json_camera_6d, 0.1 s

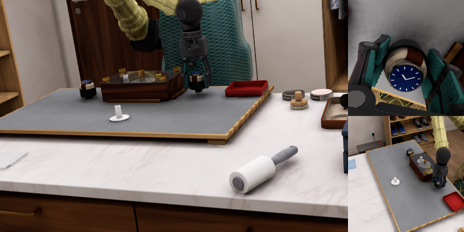R 78 -112 1913, 12 95 29, -96 4 28, 56. Camera 540, -13 -95 -29
{"arm": {"position": [0.078, -0.112, 1.913], "rotation": [-0.253, 0.311, -0.916, -0.960, 0.039, 0.278], "gripper": 0.056}}

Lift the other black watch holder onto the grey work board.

{"arm": {"position": [0.080, -0.099, 1.917], "rotation": [-0.253, 0.308, -0.917, -0.960, 0.041, 0.278], "gripper": 0.045}}
